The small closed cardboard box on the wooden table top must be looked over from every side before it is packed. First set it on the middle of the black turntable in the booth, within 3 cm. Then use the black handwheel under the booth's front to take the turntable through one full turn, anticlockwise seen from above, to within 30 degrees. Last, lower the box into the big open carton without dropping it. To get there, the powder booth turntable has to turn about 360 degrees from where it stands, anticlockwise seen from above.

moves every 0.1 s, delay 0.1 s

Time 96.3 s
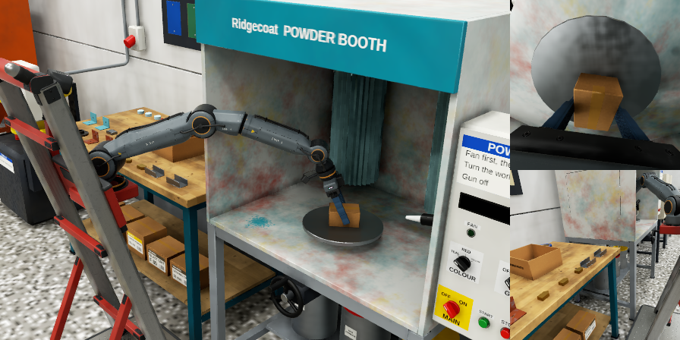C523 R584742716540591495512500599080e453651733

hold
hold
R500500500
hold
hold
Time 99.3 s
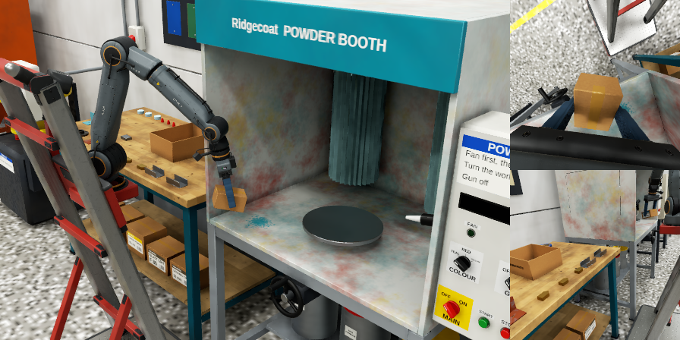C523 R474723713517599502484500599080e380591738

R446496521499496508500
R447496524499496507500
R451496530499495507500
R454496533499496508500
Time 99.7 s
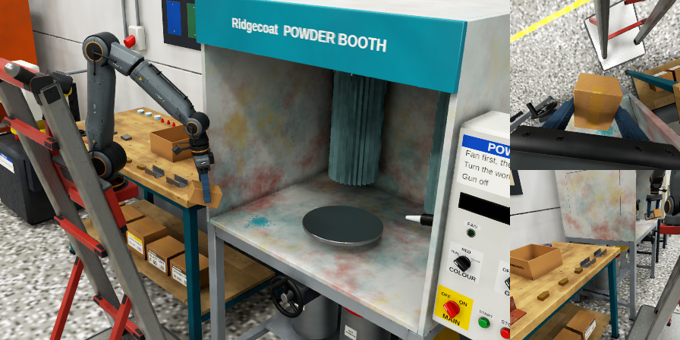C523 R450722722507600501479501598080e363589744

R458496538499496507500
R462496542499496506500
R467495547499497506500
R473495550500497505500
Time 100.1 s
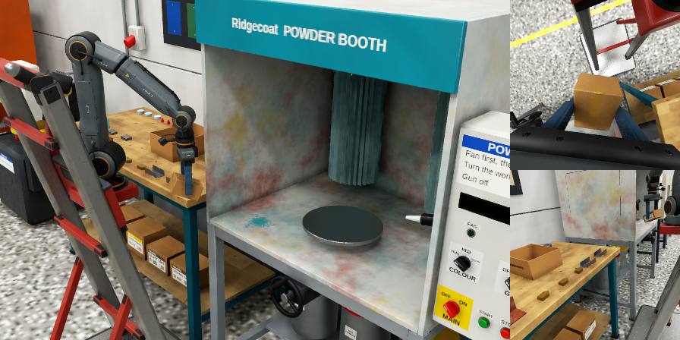C523 R430721740497600498472501596080e344590745

R477496552500497504500
R480496553500497504500
R484496555501498503500
R486496556502498502500
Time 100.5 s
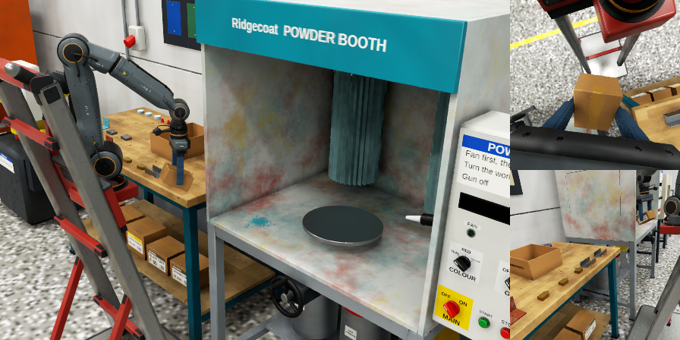C523 R420720762492600495468502595080e342590740

R488496557501498501500
R490496557501498501500
R491497557502498500500
R492497558502497499500
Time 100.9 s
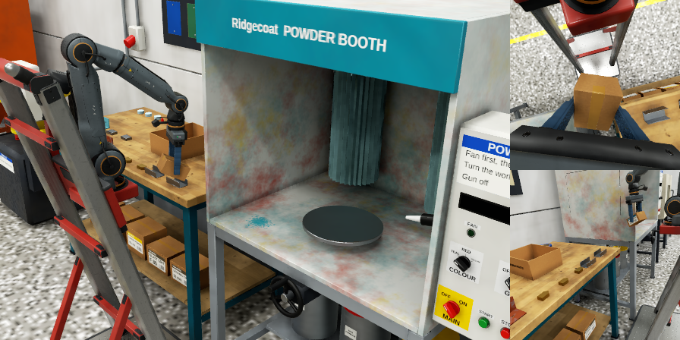C523 R416720782492600495466502594080e348589739

R493496558502497499500
R494496559502498499500
R495496558503498498500
R495497559503497497500
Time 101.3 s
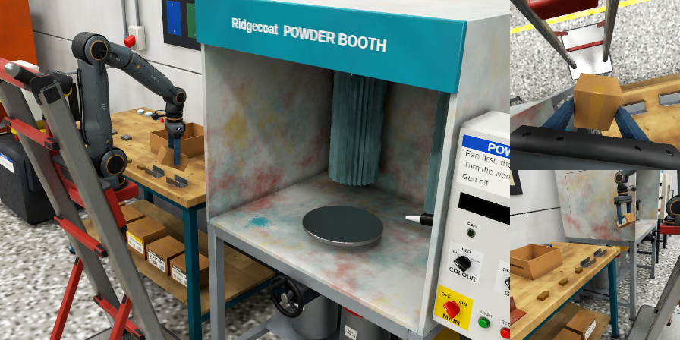C523 R412719809495600497462501592080e359589747

R496497559503497497500
R496497560503497496500
R496497559503497496500
R496497559503497496500
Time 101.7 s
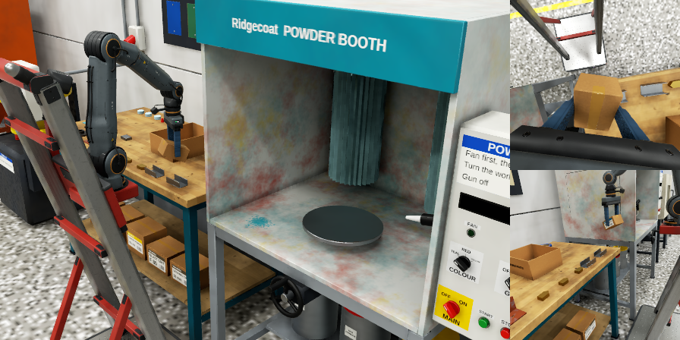C523 R410719833501600500458501591080e365590759

R498497559503497496500
R497497560503497496500
R497498560503497496500
R498498560503497496500
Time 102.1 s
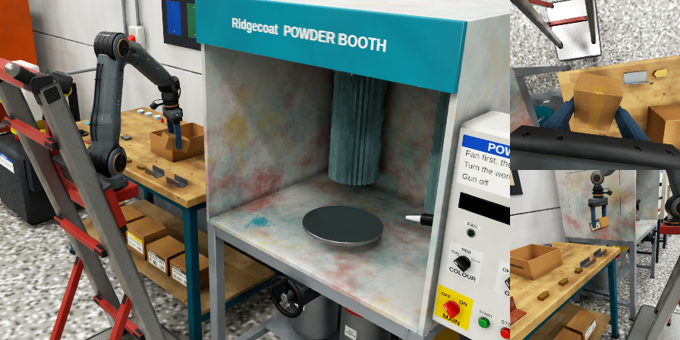C523 R409718857507600503454501589080e369593774

R498498559503497495500
R498498559503497495500
R498498559504496495500
R498498560504496496500
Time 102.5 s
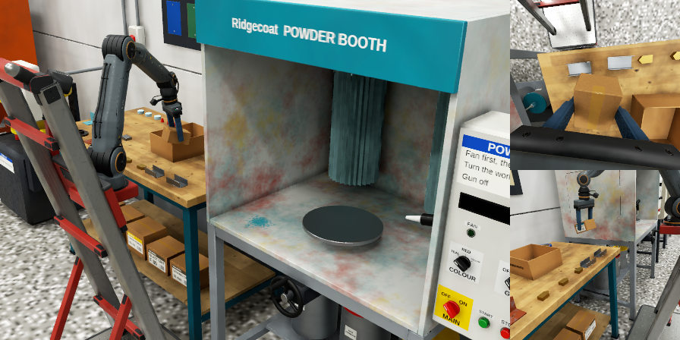C523 R408718882513599507450501587080e371600789

R498499559504497496500
R498500560504497495500
R498499559504496495500
R498499559504496496500
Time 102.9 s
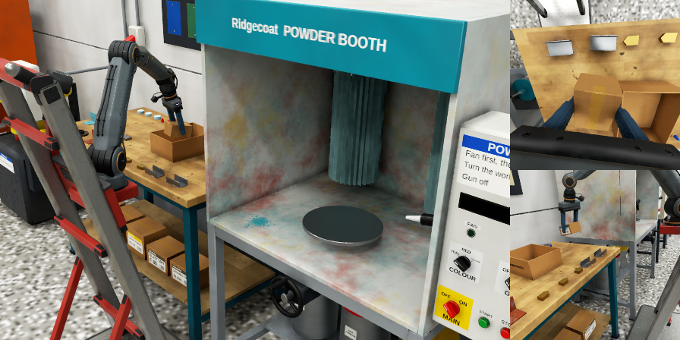C523 R408719903518598511446501584080e371606801

R499500559504497496500
R499500559504497495500
R499501559504497495500
R498502559504496496500
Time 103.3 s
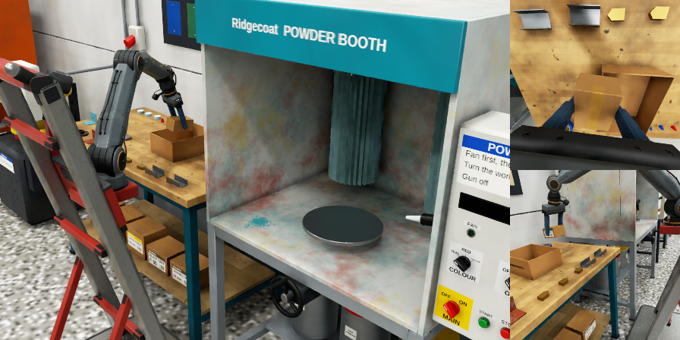C523 R407719928524596516442500582080e371619817

R498504559504496496500
R499505557504496495500
R499507551504497496500
R499509542504498497500
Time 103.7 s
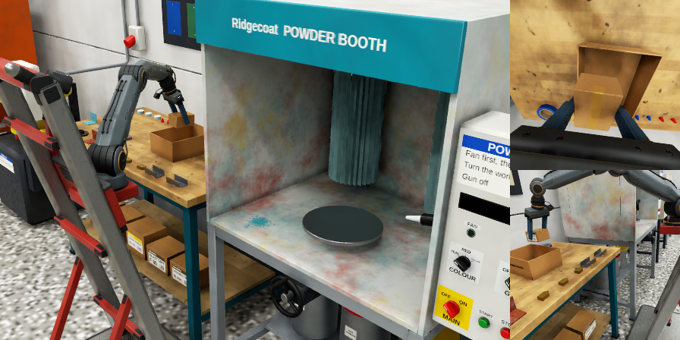C523 R406721952528593522438501578080e371638833

R500510528503498498500
R499510516
R500506506
R500501502500500499500
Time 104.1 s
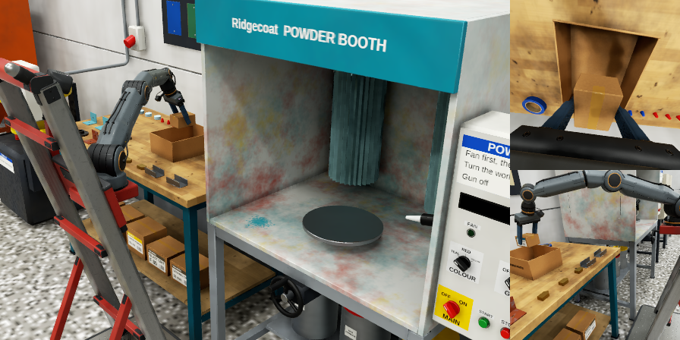C523 R406727965530592526436500577080e370656842

R500497500
hold
R499500499
R499506499501500500500
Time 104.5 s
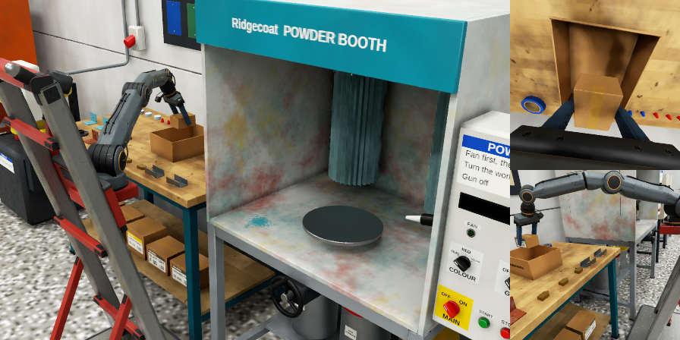C523 R406727965531592525436500577080e370656843

R499514498
R499526498
R498536498
R498545499
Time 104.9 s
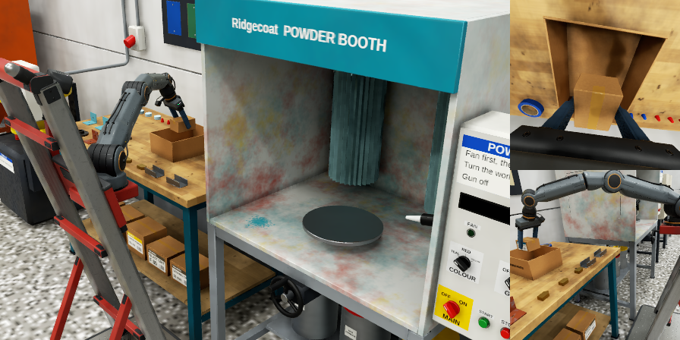C523 R406734965531591526436500577080e370655842

R499547499
R500543499
R500532499
R499521499
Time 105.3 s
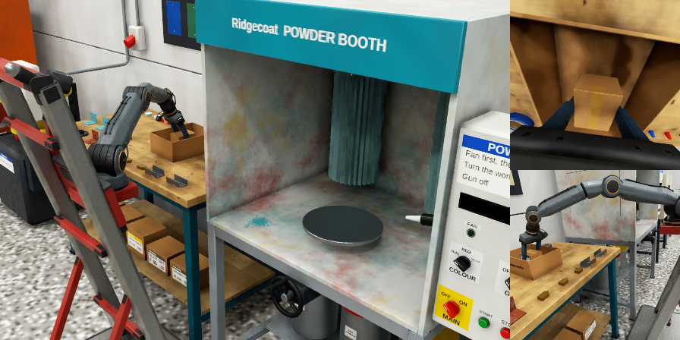C523 R406754965531591526436500577080e370662845

R499513500
R500508500
R500505500
R500502499
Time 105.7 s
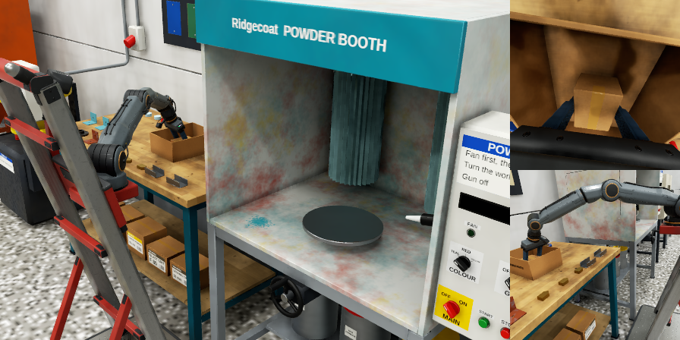C523 R406762965531591526436500577080e370666846

hold
hold
R500498500500500500500
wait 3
R500500500500500500524
hold
hold
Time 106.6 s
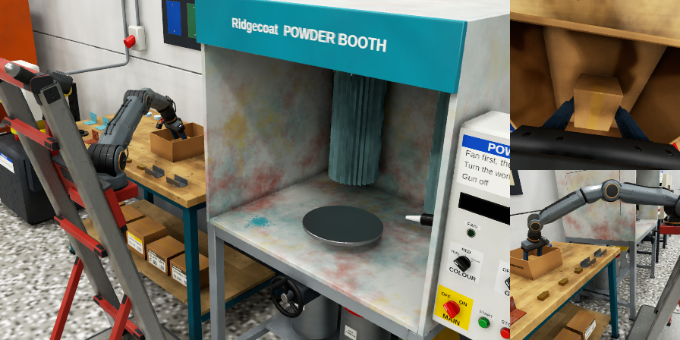C523 R405762965531591526436500577080e370666846

hold
hold
R500496499
R500491499
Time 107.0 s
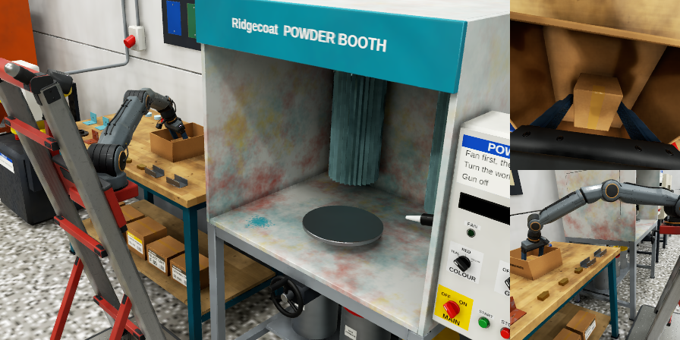C523 R405762965531591526436500577104e370666846

R499480499
R498471498
R496461496
R494455495
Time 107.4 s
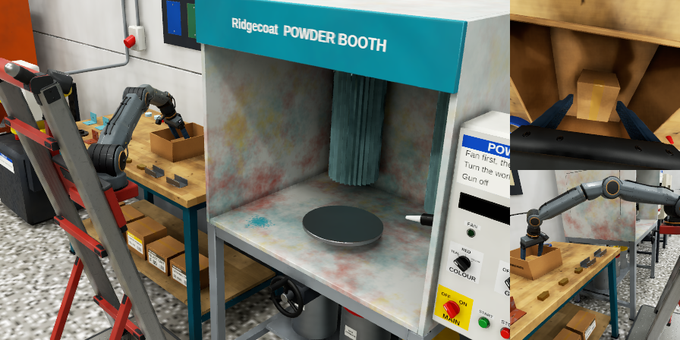C523 R405752964531591526436500577104e370658843

R492453492
R490454491
R490459490
R490466491
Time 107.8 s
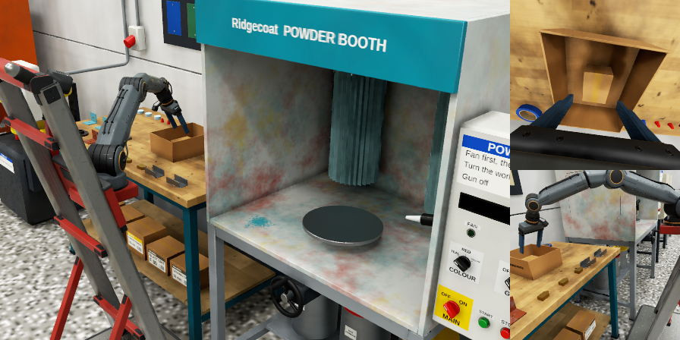C523 R401732961531591527436500577104e367646838

R492476493
R494483495
R497492497
R499497499
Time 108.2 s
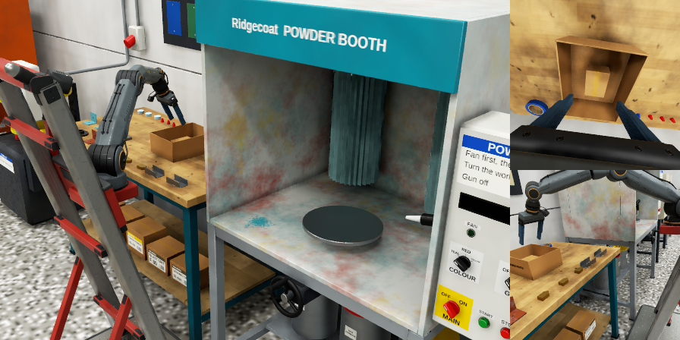C523 R398723958531591526436500577104e366641836

hold
hold
hold
hold
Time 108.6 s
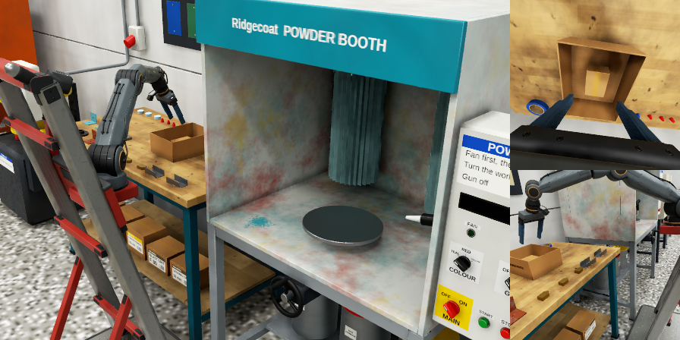C523 R398723958531591526436500577104e366641836

hold
hold
hold
hold
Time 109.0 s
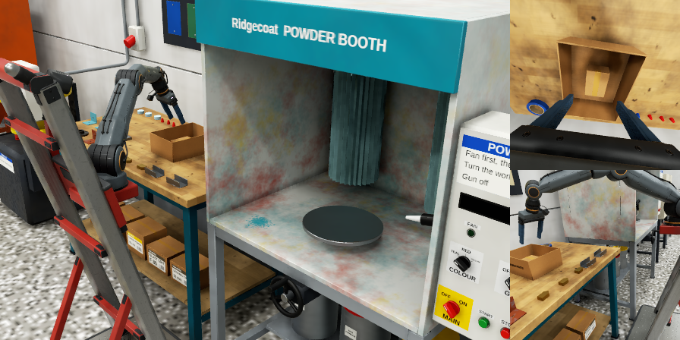C523 R398723958531591526436500577104e366641836

hold
hold
hold
hold
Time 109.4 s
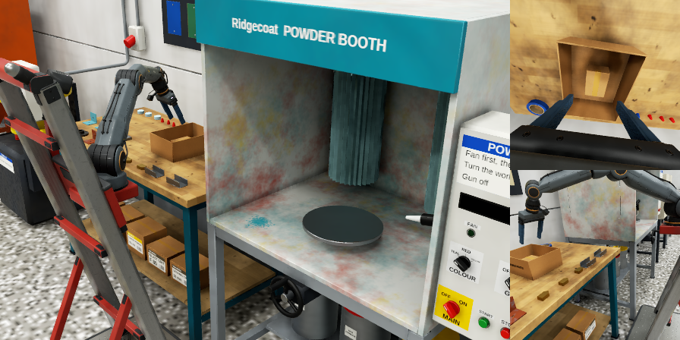C523 R398723958531591526436500577104e366641836

done
